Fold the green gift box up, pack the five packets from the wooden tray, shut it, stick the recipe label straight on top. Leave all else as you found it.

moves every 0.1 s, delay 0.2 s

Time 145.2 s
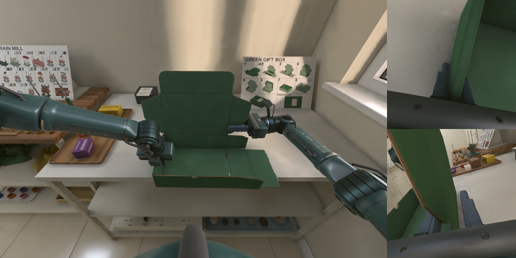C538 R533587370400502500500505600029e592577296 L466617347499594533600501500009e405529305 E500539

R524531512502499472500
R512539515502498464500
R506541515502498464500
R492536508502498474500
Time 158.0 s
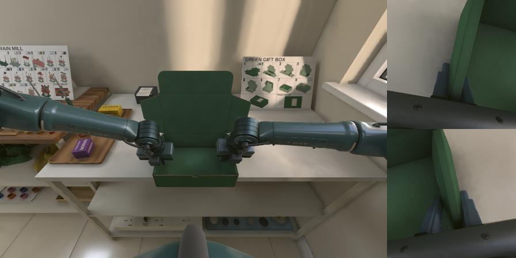C538 R528611347496593537600504500029e600546302 L466617347499594533600501501009e405529305 E500539

hold
R506505499
R505505499
R503505499
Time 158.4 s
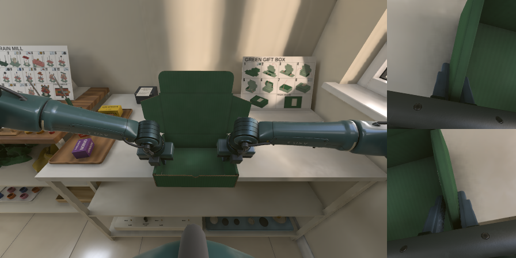C538 R529611347497593537600503499020e600546302 L466617347499594533600501500009e405529305 E500539

hold
hold
R500510499499501498497
R500516499
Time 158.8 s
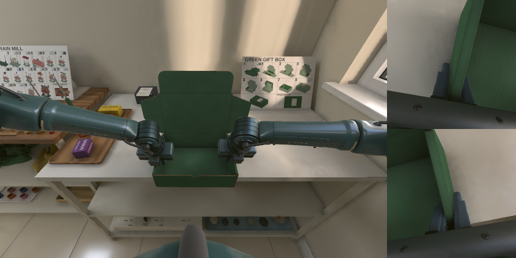C538 R530611346499593537600501499009e600545301 L466617347499594533600501500009e405529305 E500539

R500522499
R500527499498501499509
R501530499
R500518500500500499509
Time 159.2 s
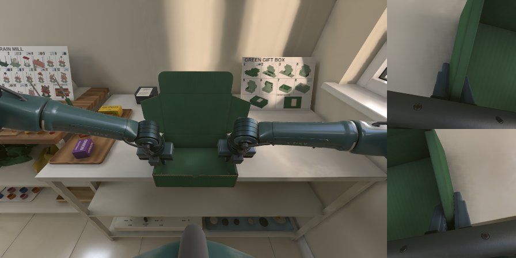C538 R530613347499593536600501500010e599548302 L466617347499595532600501500009e405530306 E500539

R501517501
hold
hold
hold
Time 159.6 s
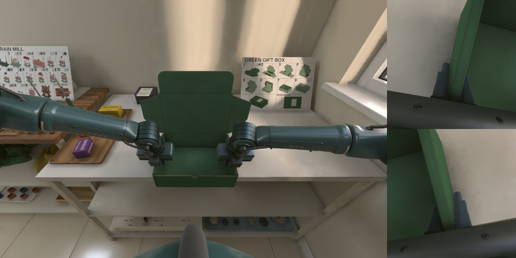C538 R530616346499594534600501500011e599548302 L466617348499594534600501500009e405530306 E500539

R501516503503501499510
R501517503503501499504
R501518503
R501519503503501498500
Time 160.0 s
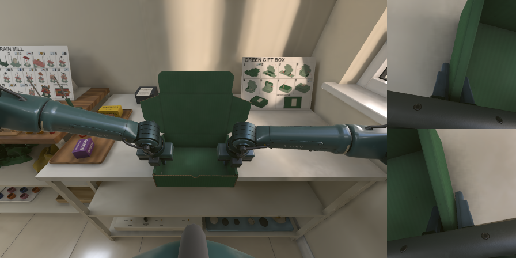C538 R530616346499594533600501500019e599548302 L466616348499594534600501500009e405530306 E500539

R502520503
hold
hold
R502511503
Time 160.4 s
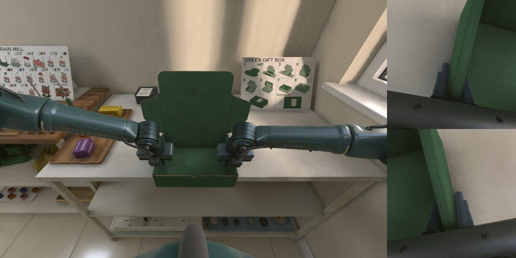C538 R530616346499594533600501500014e599548302 L466616348499594534600501500009e405530306 E500539

R501503503503501498486
R501501503
hold
R500502502503501499500
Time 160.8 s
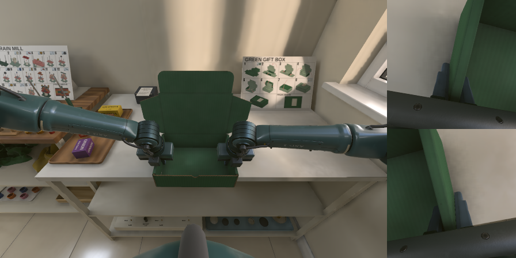C538 R531616346500594533600500500010e599548302 L466616347499594534600501500009e405529305 E500539

R500502503 L500506503
R500502510 L500506509
R500502520 L500505518
R501502530502500499500 L500506527501499501500
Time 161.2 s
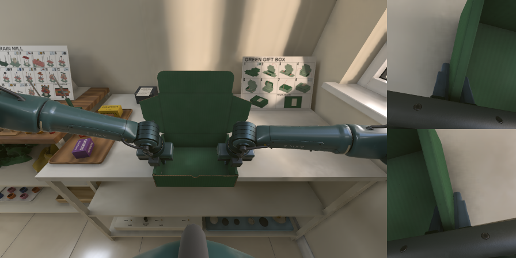C538 R530616346500594534600501499009e599548302 L466616348499594535600501500009e405529305 E500539

R501503537502499499500e486499509 L500506533501499501500
R500504535 L500508531
R500505526 L500509524502499501500
R501504516 L500508514
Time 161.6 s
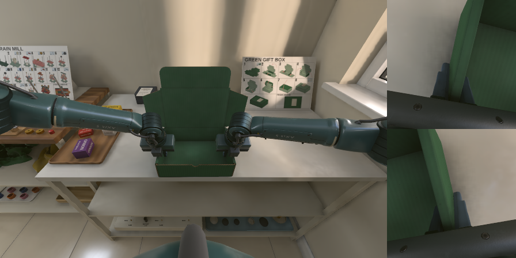C538 R530616358499595533600501501009e596548304 L466616358498594533600501502009e408531307 E500539

hold
hold
R500504504
R500504504504501499527 L500508503503500501527
hold
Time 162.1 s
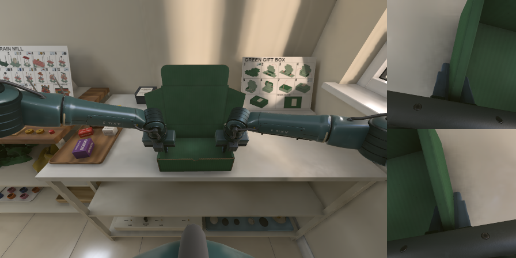C538 R530616362499595532600501501009e593548306 L466616363498594533600501502009e410532308 E500539

hold
L499507501
hold
hold
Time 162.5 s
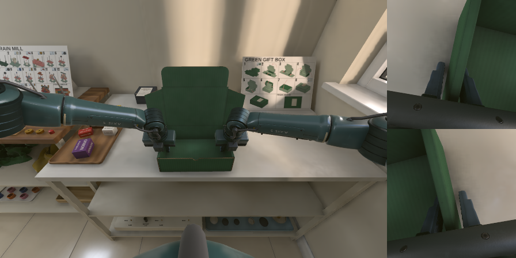C538 R530616363499594534600500501034e593548306 L466616363498594534600501502032e410532308 E500539

R501502499 L499504499
R500481492 L500485493e497487497
R501459483501500500534 L500464485502500500540e489475491
R507447475500500500500 L495450480502501500540e481470485
